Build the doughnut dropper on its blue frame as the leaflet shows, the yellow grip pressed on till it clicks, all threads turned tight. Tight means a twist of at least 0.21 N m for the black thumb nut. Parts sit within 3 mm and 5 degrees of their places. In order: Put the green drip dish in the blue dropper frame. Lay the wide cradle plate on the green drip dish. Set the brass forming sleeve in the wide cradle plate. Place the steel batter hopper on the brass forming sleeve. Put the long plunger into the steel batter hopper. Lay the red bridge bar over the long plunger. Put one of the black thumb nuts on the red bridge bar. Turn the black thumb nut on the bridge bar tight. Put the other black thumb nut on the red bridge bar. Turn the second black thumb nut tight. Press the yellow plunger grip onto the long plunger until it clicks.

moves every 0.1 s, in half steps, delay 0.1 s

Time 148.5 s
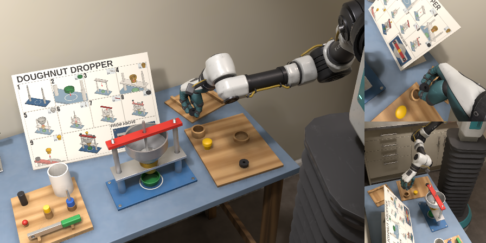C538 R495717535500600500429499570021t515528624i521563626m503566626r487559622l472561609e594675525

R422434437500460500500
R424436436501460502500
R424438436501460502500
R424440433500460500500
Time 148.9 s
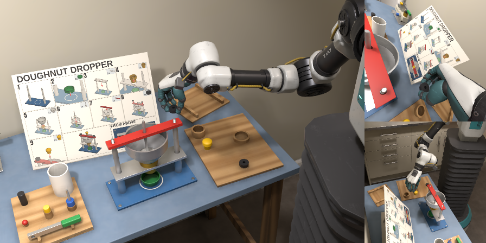C538 R481705523500600500413500549021t515528624i521563626m503566626r487559622l472561609e580680516

R426442432500460500500
R428446428500460500500
R430452424501460502500
R431456419501460502500
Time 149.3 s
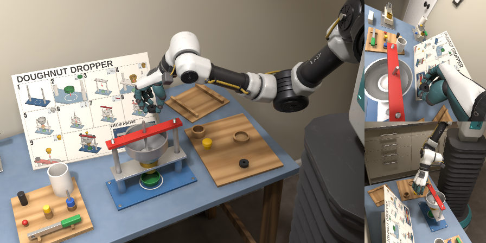C538 R465694509500600500402500521021t515528624i521563626m503566626r487559622l472561609e558682500

R435462414500460503500
R437466413498460501500
R441472412500462500500
R447476420500466500500
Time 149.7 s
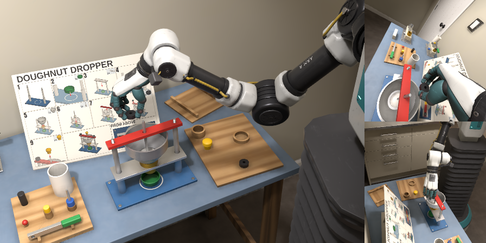C538 R454688495499600500400499499021t515528624i521563626m503566626r487559622l472561609e547680490

R457484432501472502500
R469490449500478503500
R479498463500486503500
R490512482500492500500
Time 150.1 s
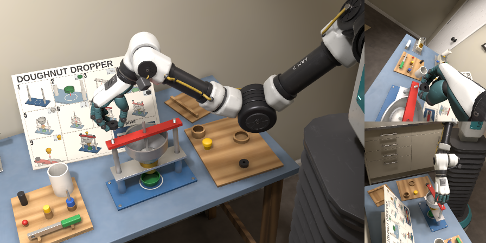C538 R444685481499600500403499478021t515528624i521563626m503566626r487559622l472561609e536675478

R497526492
R502526496500500500500
R503520498
R503508498
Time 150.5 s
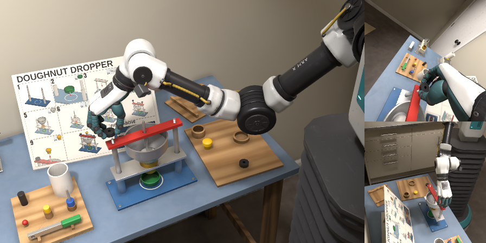C538 R443690480499600500403499476021t515528624i521563626m503566626r487559622l472561609e537676477

R502502499
hold
R502498499
hold
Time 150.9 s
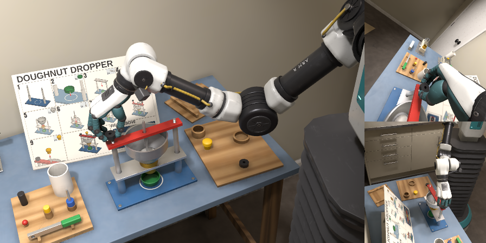C538 R443691480499600500403499476021t515528624i521563626m503566626r487559622l472561609e538676477

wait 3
R503496498
R505496497
R506496498
hold
R503496498
hold
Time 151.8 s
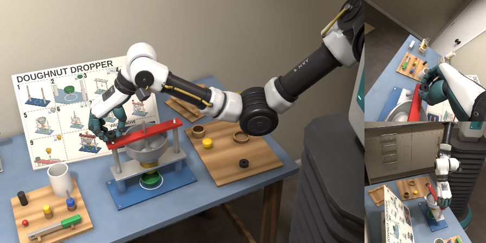C538 R443691480499600500403499476021t515528624i521563626m503566626r487559622l472561609e538676477

Rt502516496i499490497m501492497
hold
hold
hold
hold
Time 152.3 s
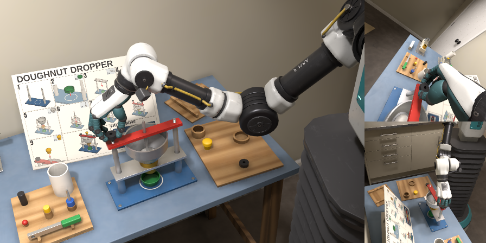C538 R443691480499600500403499476021t516528625i521563626m504565625r487559622l472561609e538676477

R503498500500500503500
R504500502
R504504502500500503500
R503508500
R502510499
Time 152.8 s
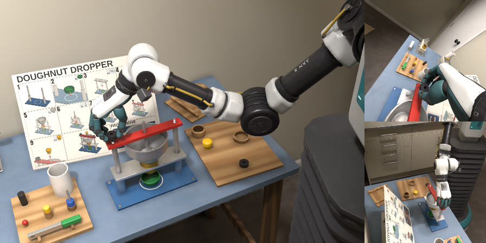C538 R444692480498600499403498476021t516528625i521564626m504565625r487559622l472561609e539677478

R502510499500504500500
R500504497500526500500
R500500497500550500500t500517495m501493497
R499498498500576500500
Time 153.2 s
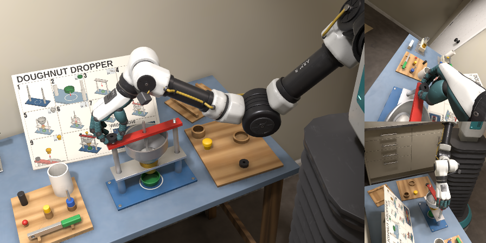C538 R443694480497600499402497480021t517528625i521564626m504565625r487559622l472561609e540678477

R500498500500588500500
R500498500501588502500
R500498500503574500500
R501498502503546500500
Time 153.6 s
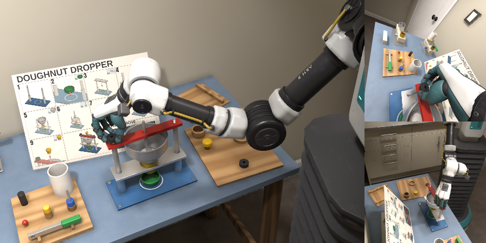C538 R443694480497600500405497532021t516528624i521564626m504566625r487559622l472561609e540678465

R503498500502522499500
hold
R503498500500500500500
hold
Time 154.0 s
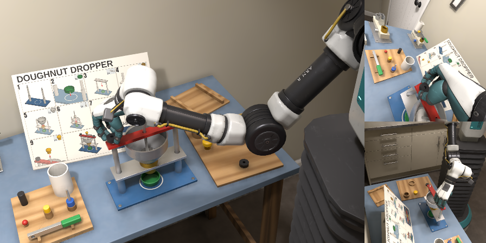C538 R443694480498600501414497552021t516528624i521564626m505566625r487559622l472561609e539677461

hold
Rt500508498i500495499m500496499
Rt499500500i500499500m500499500
Rt500498500i500502500m500502500r500502500l500502500
Rt500496500i500504500m500504500r500505500l500505500
Rt500491500i499512500m500511500r500516500l499514500
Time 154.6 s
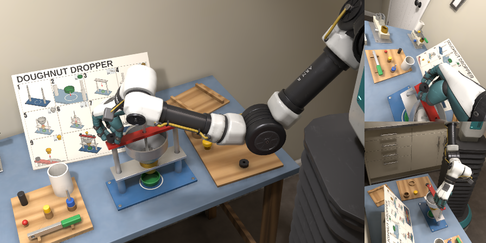C538 R443694480498600501414497551027t516525625i522566626m504568625r487561622l472563609e539677461

Rt500490499i499513499l500512500
Rt500494500i500508500m500506500r500512500l500512500
Ri500502500
Ri500499500
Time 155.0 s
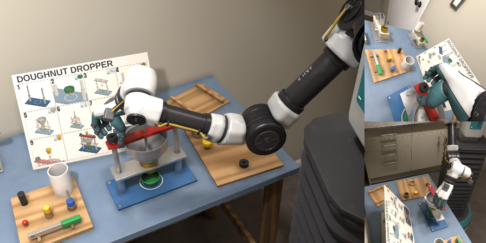C538 R443694481497600501414497551045t515517624i521578626m504577626r487576622l472578610e539677461

hold
R492496499499500498500
R473496499498500497500
R455498505497500495500
R444498515
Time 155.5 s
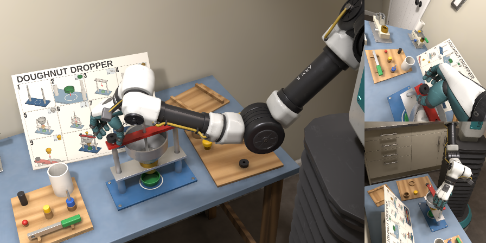C538 R441694481499600501414498551045t515517625i521576625m504577626r487577622l472579610e537675461

R455496526t499503500
R477494540t498507499
R508496546t496509499
R534496538t493507499
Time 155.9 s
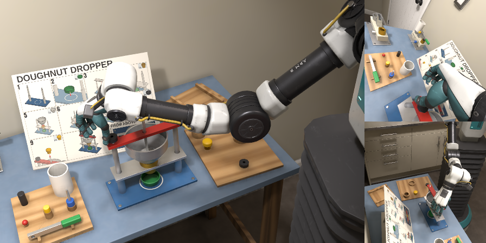C538 R432694485500600499414501551046t522516625i521576625m504577626r487577622l472579610e530669466

R549498517t490502500
R552500488t491496500
R538500464t494493501
R513498449t499492501
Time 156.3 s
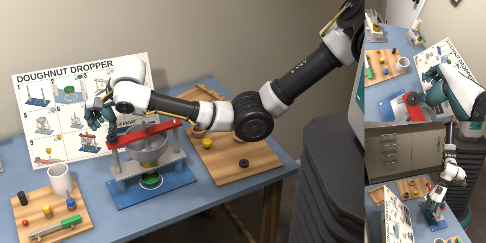C538 R438694489500600499414500552037t512524624i521576625m504577626r487577622l472579610e534673468

R488498452t502492501
R466498465t507495501
R455498488t510500500
R456498514t510506500
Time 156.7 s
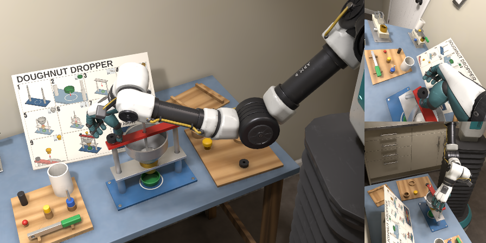C538 R438694482500600500414500551052t506510624i521576625m504577626r487577622l472579610e534673462

R474496536t507510500
R497496548t502511500
R523496543t498510500
R544496528t494506499
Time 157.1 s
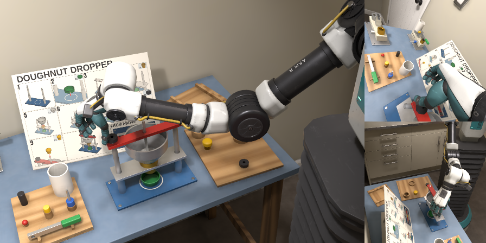C538 R432695485500600499414501551046t523516624i521576625m504577626r487577622l472579610e530669465

R552498501t492500500
R547500477t492494501
R528502456t494489501
R504502446t499486502
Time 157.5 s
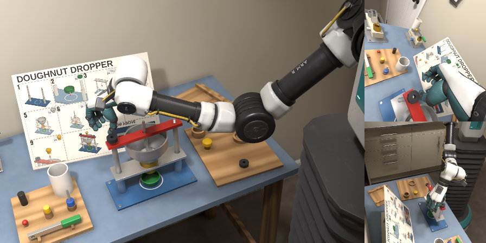C538 R439694489500600500414500552032t514529622i521576625m504577626r487577622l472579610e535674467

R477500453t504487502
R458498468t509492502
R454498498t511500501
R462498526t509506500
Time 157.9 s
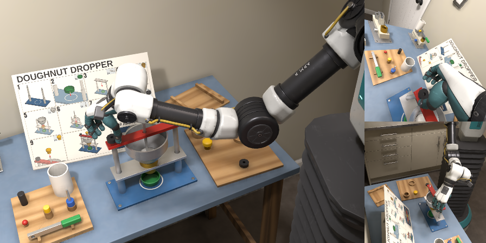C538 R437695481500600500414501551053t509508624i521576625m504577626r487577622l472579610e533672462

R485498545t505508500
R512496548t501508500
R534496535t496508500
R550498516t492503500
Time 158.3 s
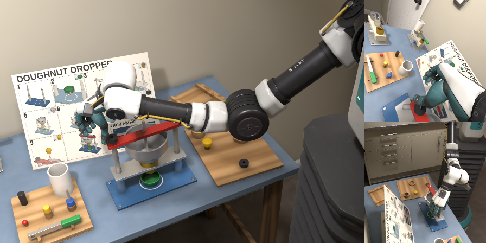C538 R432695486500600499414500551045t524517625i521576625m504577626r487577622l472579610e530669466

R550500487t490497500
R541502464t491490501
R518502449t495486501
R491502445t500485501
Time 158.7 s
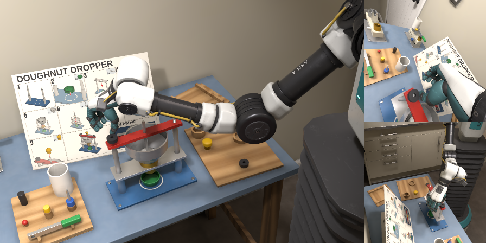C538 R440694487500600500414500552036t509526623i521576625m504577626r487577622l472579610e536675465

R469498459500500500500t506489501
R454498483t510497501
R459498514t509504501
R472498537t506508500
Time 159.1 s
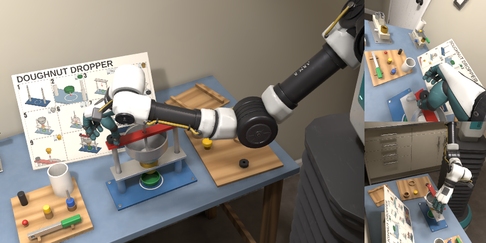C538 R435695481500600500414500551054t514507624i521576625m504577626r487577622l472579610e531670463

R498496546t502509500
R525494543t498510500
R544496528t493507500
R554500504t490501500
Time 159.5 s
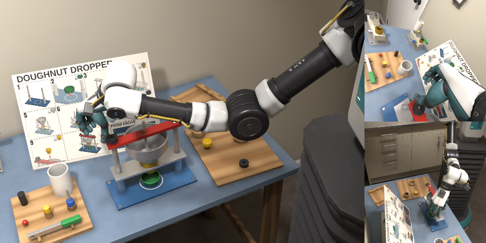C538 R432695487500600499414500552042t524519624i521576625m504577626r487577622l472579610e530670467

R546502475t490494501
R530502452t494490501
R512500450t499488501
R502500464t503489501
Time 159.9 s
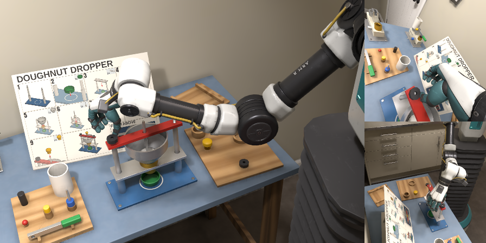C538 R440695487500600500414500552037t509524623i521576625m504577626r487577622l472579610e536675466

Rt508494501
Rt507498501
Rt505501500
hold
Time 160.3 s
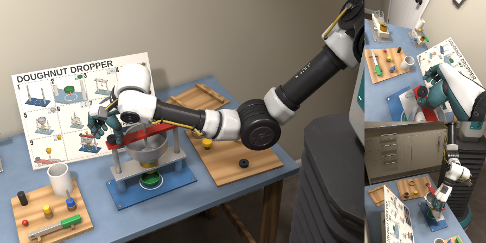C538 R440695482500600500414500551050t514512625i521576625m504577626r487577622l472579610e536675463

Rt502504500
Rt501505500
R503496498t501505500
Rt500505500
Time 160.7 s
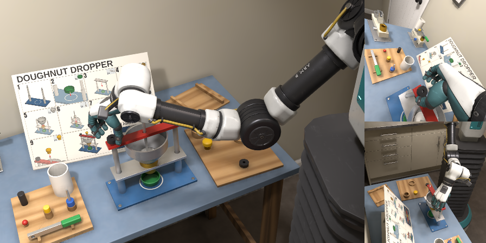C538 R440695483500600500414500551048t516513625i521576625m504577626r487577622l472579610e536675463

Rt500506500
Rt500506499
Rt499506499
R499496498t499507499
R491496491
R482494485t499507499
R464494494t500508499
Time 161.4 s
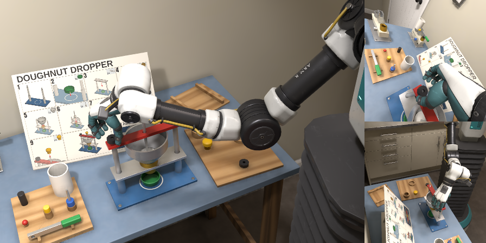C538 R440695482500600500414500551047t515515624i521576625m504577626r487577622l472579610e535674462

R449494511t501509499
R457494533
R483496549t497511499
R518498546
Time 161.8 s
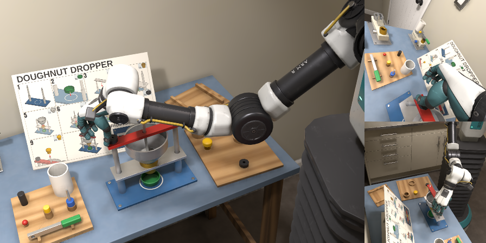C538 R432695483500600500414500551042t518519624i521576625m504577626r487577622l472579610e530669464

R541496530t498499501
R549494504t500494501
R548494481
R530498459t501495500
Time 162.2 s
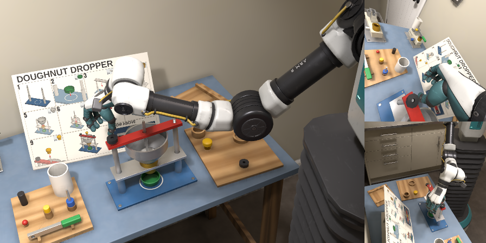C538 R438695490500600500414500551040t514522624i521576625m504577626r487577622l472579610e535674468

R513498449t501495500
R500498461
Rt505498501
R498496494t504500501
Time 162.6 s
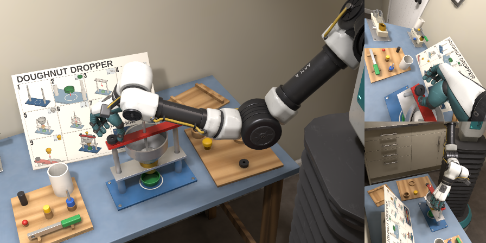C538 R441695483500600500414500551046t513515624i521576625m504577626r487577622l472579610e537675463

R502496499t503501500
hold
Rt502503500
Rt501503500
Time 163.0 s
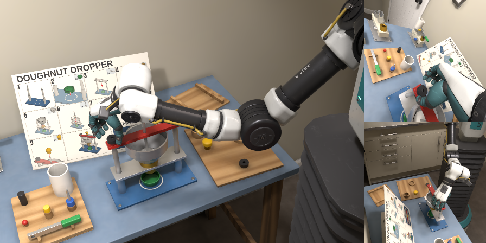C538 R441695483500600500414500551047t516514625i521576625m504577626r487577622l472579610e536675463

Rt500504500
R500496497
R498496497
Rt499504499
Rt500505499
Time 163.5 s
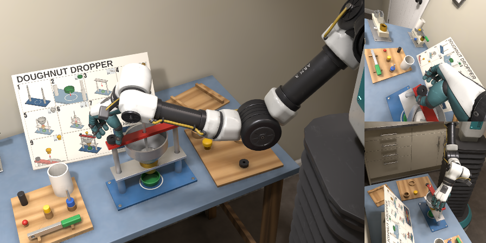C538 R441695482500600500414500551046t516515625i521576625m504577626r487577622l472579610e536675463

Rt500506499
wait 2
R491496491t500507500
R480496485
R458494493
R446496511t501509499
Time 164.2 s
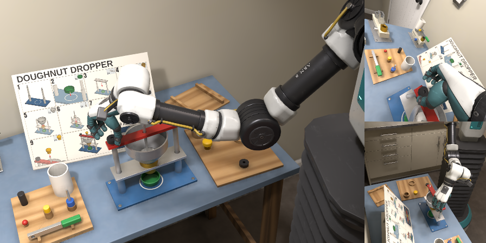C538 R439695481500600500414500551047t514514625i521576625m504577626r487577622l472579610e535674462

R458496534t501510499
R484496547t498509499
R518496546
R539494529t499497500
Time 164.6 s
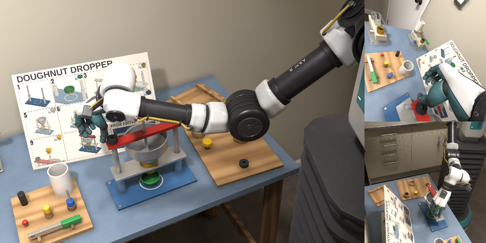C538 R431695486500600500414501551039t516523624i521576625m504577626r487577622l472579610e529668466

R551496503t500494501
R548496481
R530498459t501493501
R513498449t502493501
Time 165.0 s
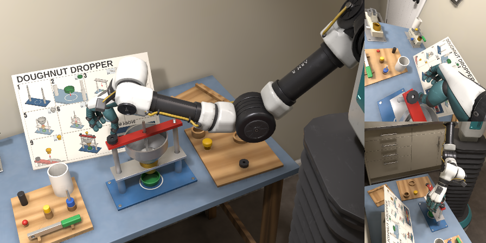C538 R440695488500600500414500551039t513522624i521576625m504577626r487577622l472579610e536675467

R502498457t504493500
Rt507496500
R498496494t505500500
Rt501502500
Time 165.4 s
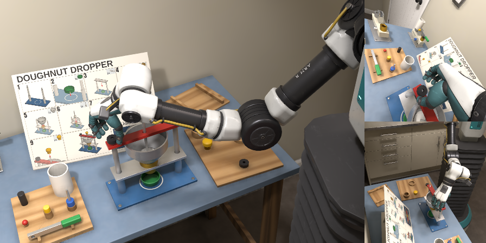C538 R441695482500600500414500551047t515514624i521576625m504577626r487577622l472579610e536675463

Rt499503500
Rt498504500
Rt498504500
R505496497t499506499i500497499m500498499r500494499l500494500
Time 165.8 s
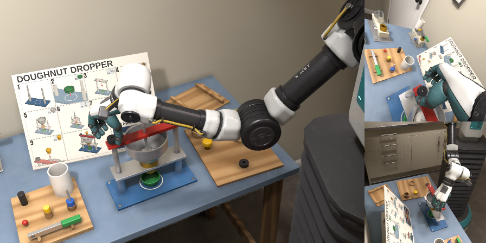C538 R441695482500600500414500551047t516514625i521576625m504577626r487577622l472579610e536675463

R511496492t500515498i500492499m500496499
R516496491t501524495i500488498m500493498r500495500
R518494490t501524494i500489498
R513494494500490500500t499496501i500506501m500503501r500504500l501505500
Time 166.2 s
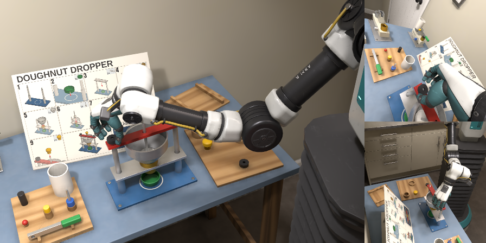C538 R442695481500600500414500551033t516522624i521569624m504573624r487572621l472573610e537676462

R505492497500474500500t498490502i500510502
R502494499500456500500t498487501i500509501
R503496498500442500500t500495500i500503500
R503498498500438500500
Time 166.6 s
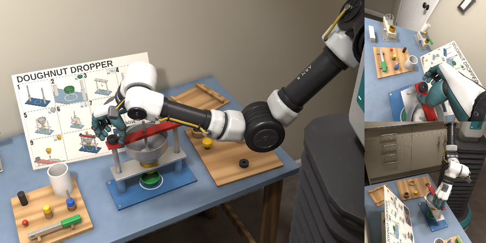C538 R443695481500600500408500538042t514518625i521575626m504575625r487575621l473578610e539677464

R503496498500442500500t501502500i500499500
R502496499500458500500
Rt500501500
R500496497498494501500t500505500i500495500m500495500r500495500l500497500
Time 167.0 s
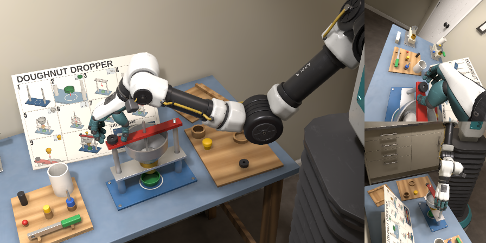C538 R443695481501600500400501501042t515518624i521576625m504575625r487575621l473578610e539678473

hold
Rt500505500i500495500m500495500r500495500
Rt500504500i500495500m500495500r500495500l500497500
Rt500504500i500495500m500495500r500495500l500497500
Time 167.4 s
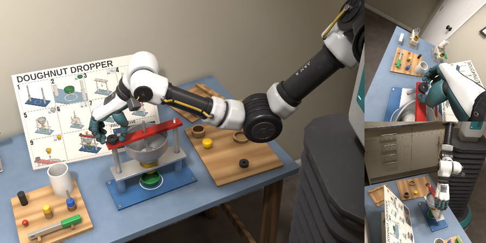C538 R443695481500600499400500500033t515522624i521571625m504571625r487571621l473575610e539678473

Rt500504500i500495500m500495500r500495500l500497500
Rt500504500i500495500m500495500r500495500l500496500
R503496498t500499500i500500499m500495500r500495500l500496500
Rt500506499i500496499m500499499r500496500l500491500
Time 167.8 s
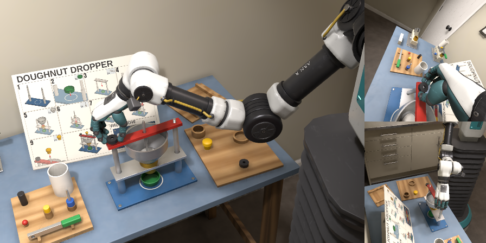C538 R443695481500600499400500500025t515526625i521566626m504565626r487564621l473571610e539678473

Rt501518495i500490497m500496498
Rt502528491i499485496m500494497
Rt503526491m500493497
Ri499484495m500491497r500498500l500498500
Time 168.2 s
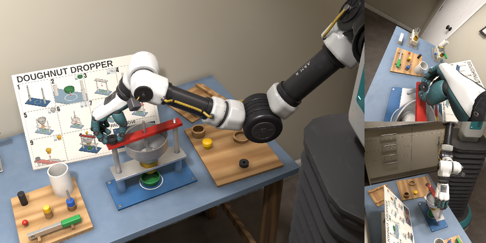C538 R443695481500600499400500500022t515528624i522566625m504565625r487560621l473563610e540678473

hold
Rt503527489i499482494m501490496
Rt503528489
hold
R502496499501502502500t504529489
R502496499501512502500
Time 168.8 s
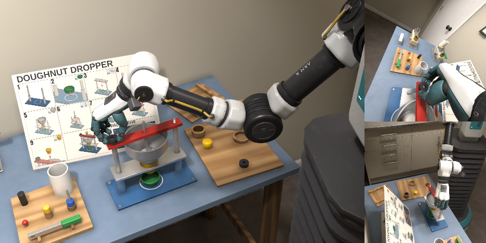C538 R443695481500600499400500500021t515529624i521566625m504565625r487559621l473561610e540678473

R502496499500526500500
R502496499502538499500
R502496499502544499500
R503496498500548500500
